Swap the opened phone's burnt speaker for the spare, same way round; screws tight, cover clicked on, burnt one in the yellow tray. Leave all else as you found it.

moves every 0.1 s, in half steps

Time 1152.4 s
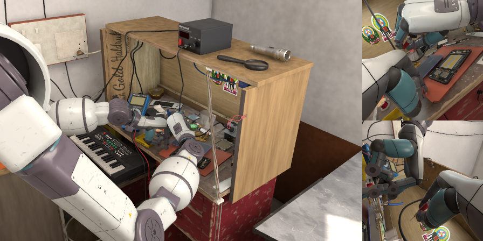C528 R509676575532529590441431543000t522543653i525570655m509556579e475666409 L488703568533595502414530459000t529445600i526441653m508446593e334660539

Li500502499
Li500499500
L503500501i500499500
Li500500501
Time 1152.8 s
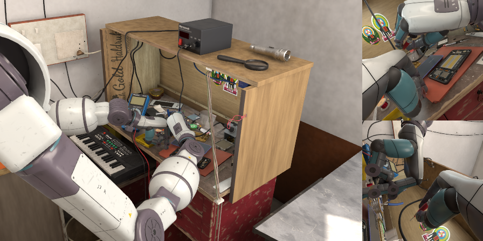C528 R509676575532529590441431543000t522543653i525570655m509556579e475666409 L488703568533595502414531459000t529445600i526441653m508446593e334660539

L503500501i500502500
L503500501i500500501
hold
L502500499
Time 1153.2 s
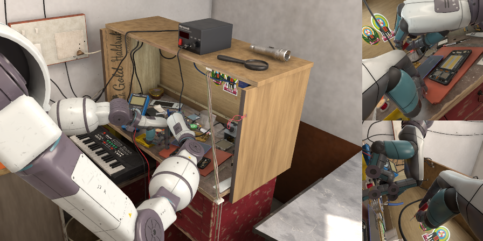C528 R509676575532529590441431543000t522543653i525570655m509556579e475666409 L488703568533594502414531459000t529445600i526439654m508446593e335660539

hold
Rt501509497
hold
hold
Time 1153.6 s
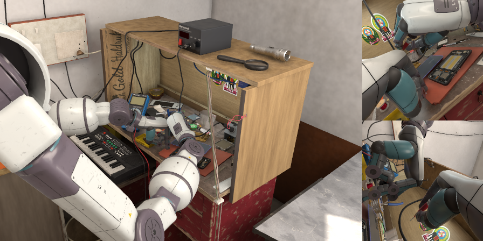C528 R509676575532529590441431543000t522543653i525570655m509556579e475666409 L488703568533595502414531459000t529445600i526439654m508446593e335660539

hold
hold
hold
hold
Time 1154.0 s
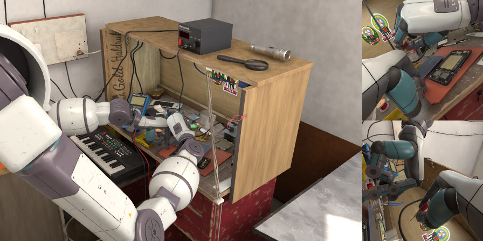C528 R509676575532529590441431543000t522543653i525570655m509556579e475666409 L488703568533595502414531459000t529445600i526439654m508446593e335660539

hold
hold
hold
hold
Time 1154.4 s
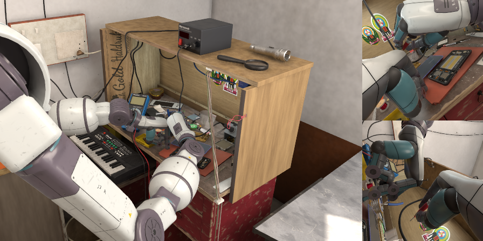C528 R509676575532529590441431543000t522543653i525570655m509556579e475666409 L488703568533595502414531459000t529445600i526439654m508446593e335660539

hold
hold
hold
hold
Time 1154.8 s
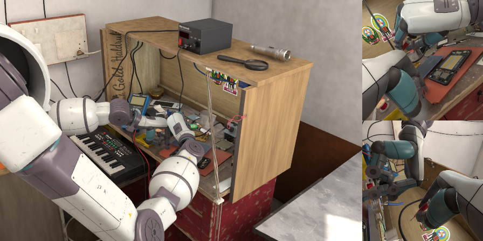C528 R509676575532529590441431543000t522543653i525570655m509556579e475666409 L488703568533595502414531459000t529445600i526439654m508446593e335660539

hold
hold
hold
hold
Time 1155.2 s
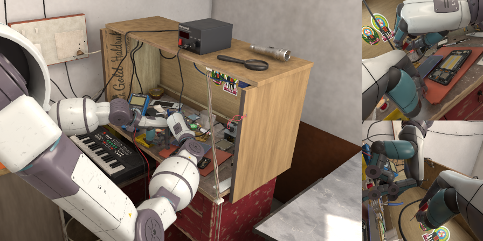C528 R509676575532529590441431543000t522543653i525570655m509556579e475666409 L488703568533595502414531459000t529445600i526439654m508446593e335660539

hold
hold
hold
hold
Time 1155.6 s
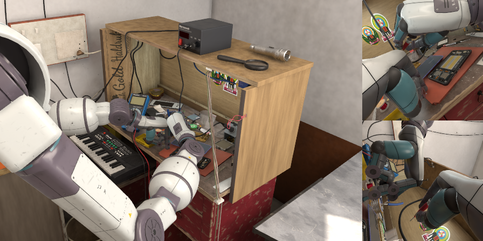C528 R509676575532529590441431543000t522543653i525570655m509556579e475666409 L488703568533595502414531459000t529445600i526439654m508446593e335660539

L499500498
L496500498
L496500498
L496500498
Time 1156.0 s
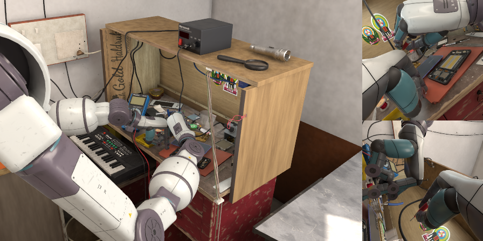C528 R509676575532529590441431543000t522543653i525570655m509556579e475666409 L488703567533595502414531459000t529445600i526439654m508446593e334660539

hold
L497500499
Rt500509498 L499500498
L499500498
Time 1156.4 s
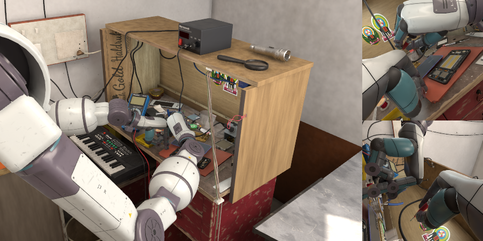C528 R509676575532529590441431543000t522543653i525570655m509556579e475666409 L487703567533595502414531459000t529445600i526439654m508446593e334660539

L499500498
hold
hold
hold
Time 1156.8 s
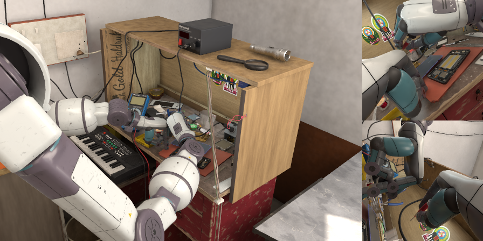C528 R509676575532529590441431543000t521543653i525570655m509556579e475666409 L487703567533594502414531459000t529445600i526439654m508446593e334660539

hold
Li500502499
hold
L499498498
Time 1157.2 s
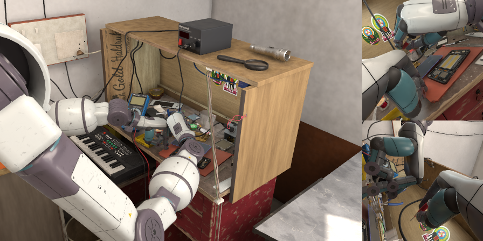C528 R509676575532529590441431543000t521543653i525570655m509556579e475666409 L487703567533594502414531459000t529446600i526440654m508446593e334660539

Li499500500
Li500499500
hold
hold
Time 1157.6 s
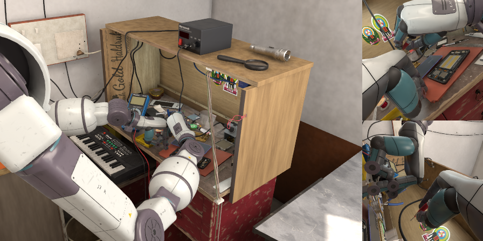C528 R509676575532529590441431543000t521543653i525570655m509556579e475666409 L487703567533595502414531459000t529446600i526440654m508446593e334660539

hold
hold
hold
hold
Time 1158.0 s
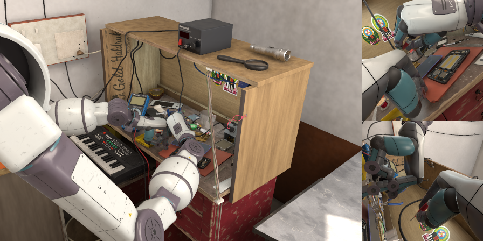C528 R509676575532529590441431543000t521543653i525570655m509556579e475666409 L487703567533595502414531459000t529446600i526441653m508446593e334660539

hold
hold
hold
hold
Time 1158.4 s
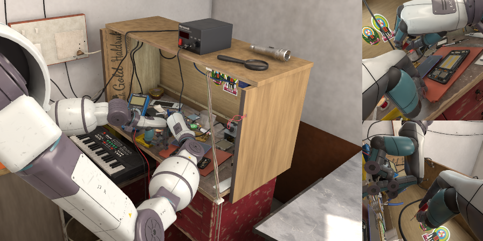C528 R509676575532529590441431543000t521543653i525570655m509556579e475666409 L487703567533595502414531459000t529446600i526441653m508446593e334660539

hold
hold
hold
hold
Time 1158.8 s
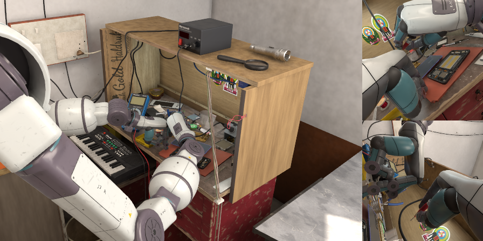C528 R509676575532529590441431543000t521543653i525570655m509556579e475666409 L487703567533595502414531459000t529446600i526441653m508446593e334660539

Rt502509498
hold
hold
hold
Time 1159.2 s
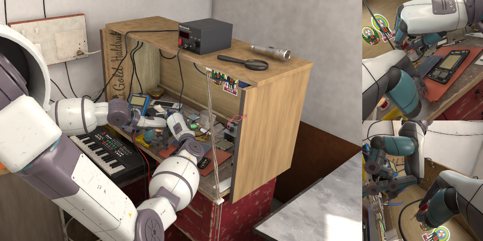C528 R509676575532529590441431543000t522543653i525570655m509556579e475666409 L487703567533595502414531459000t529446600i526441653m508446593e334660539

hold
L497500499
hold
hold
Li500499501
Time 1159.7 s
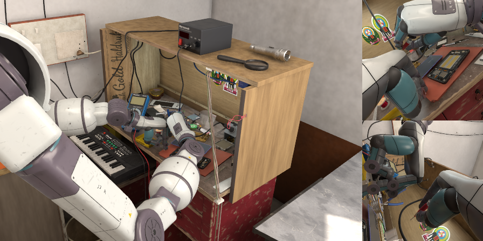C528 R509676575532529590441431543000t522543653i525570655m509556579e475666409 L487703567533594502414531459000t529446600i526441653m508446593e333660539

hold
Li499500500
Li499500500
Li500501500
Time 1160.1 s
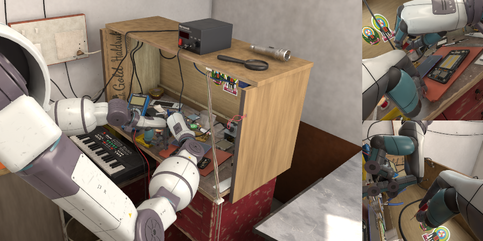C528 R509676575532529590441431543000t522543653i525570655m509556579e475666409 L487703567533595502414530459000t529445600i526439654m508446593e333660539

hold
hold
hold
hold
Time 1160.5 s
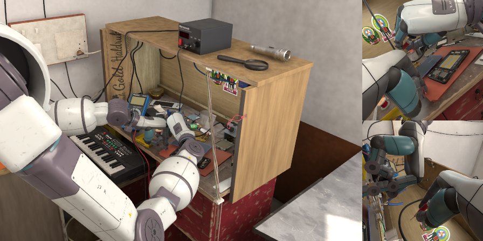C528 R509676575532529590441431543000t522543653i525570655m509556579e475666409 L487703567533595502414531459000t529445600i526440654m508446593e333660539

L499500498
hold
hold
L500498500
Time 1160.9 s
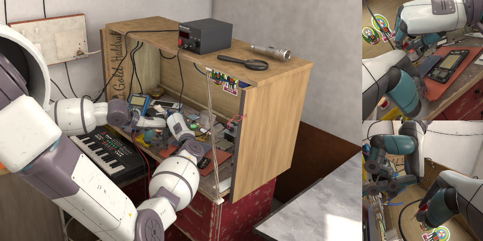C528 R509676575532529590441431543000t522543653i525570655m509556579e475666409 L487703566533594502414531459000t529445600i526440654m508446593e333660538

hold
hold
hold
hold
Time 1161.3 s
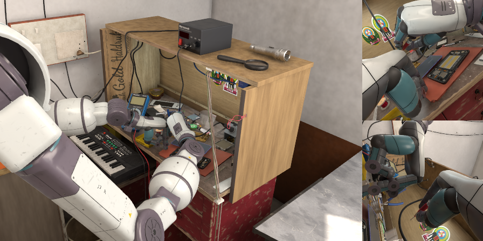C528 R509676575532529590441431543000t522543653i525570655m509556579e475666409 L487703566533594502414531459000t529445600i526440654m508446593e333660539

hold
hold
hold
hold
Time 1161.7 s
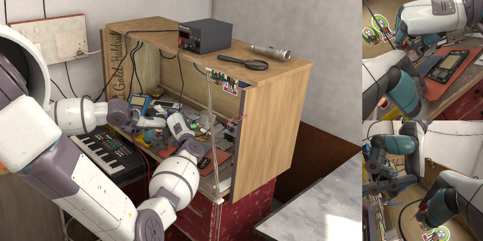C528 R509676575532529590441431543000t522543653i525570655m509556579e475666409 L487703566533595502414531459000t529445600i526440654m508446593e333660539

hold
hold
hold
hold
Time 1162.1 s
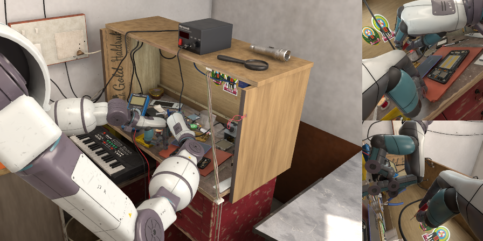C528 R509676575532529590441431543000t522543653i525570655m509556579e475666409 L487703566533595502414531459000t529445600i526440654m508446593e333660539

hold
L501500502
L503502501
L506502501
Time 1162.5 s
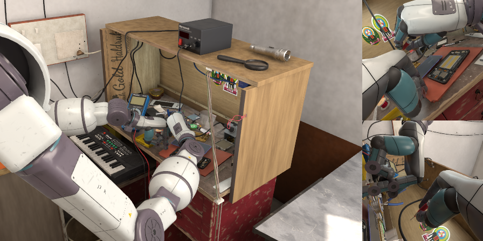C528 R509676575532529590441432543000t522543653i525570655m509556579e475666409 L487703567533595502414530459000t529445600i526440654m508446593e333660539

hold
hold
L499502498
L496502498
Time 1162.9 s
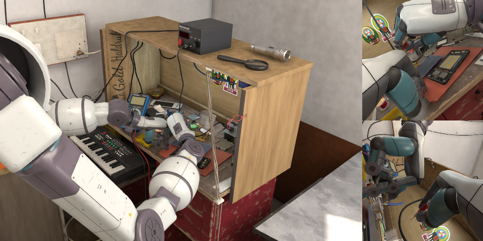C528 R509676575532529590441431543000t522543653i525570655m509556579e475666409 L487703567533595502414530459000t529445600i526440654m508446593e334660539

hold
hold
hold
hold
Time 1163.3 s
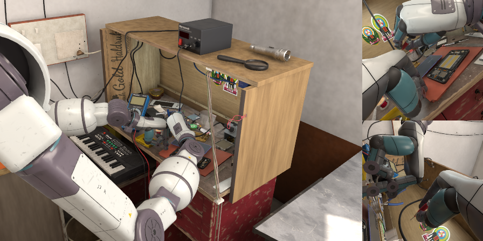C528 R509676575532529590441431543000t522543653i525570655m509556579e475666409 L487703566533595502414531459000t529445600i526440654m508446593e333660538

hold
hold
hold
hold
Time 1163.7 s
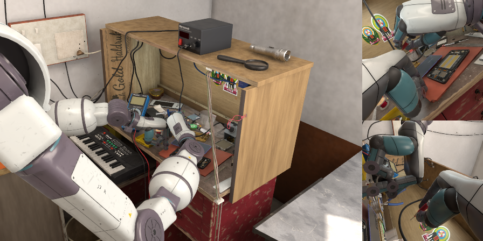C528 R509676575532529590441432543000t522543653i525570655m509556579e475666409 L487703566533595502414531459000t529445600i526440654m508446593e334660538

hold
hold
L497498499
hold
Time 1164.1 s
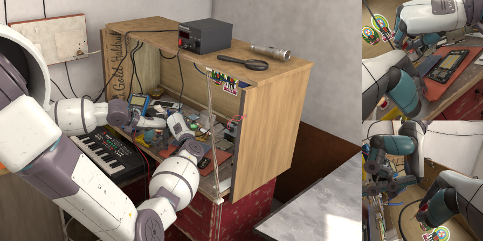C528 R509676575532529590441431543000t522543653i525570655m509556579e475666409 L487703566533595502414531459000t529445600i526440654m508446593e333660538

hold
hold
hold
hold
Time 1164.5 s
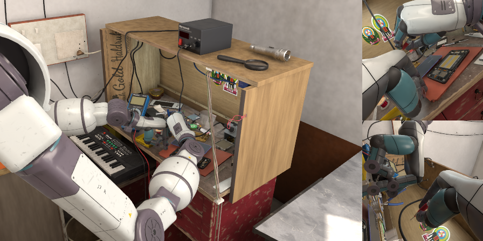C528 R509676575532529590441431543000t522543653i525570655m509556579e475666409 L487703566533595502414531459000t529445600i526440654m508446593e333660538

L497500499
hold
hold
hold
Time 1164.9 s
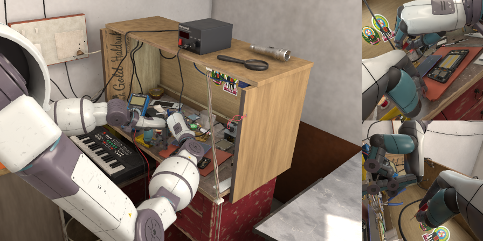C528 R509676575532529590441431543000t522543653i525570655m509556579e475666409 L486703566533594502414531459000t529445600i526440654m508446593e333660538

hold
hold
hold
hold
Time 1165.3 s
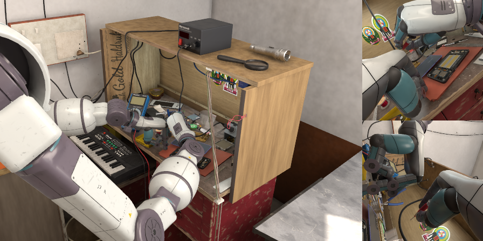C528 R509676575532529590441431543000t522543653i525570655m509556579e475666409 L486703566533594502414531459000t529445600i526440654m508446593e333660538

hold
hold
L497500499
hold
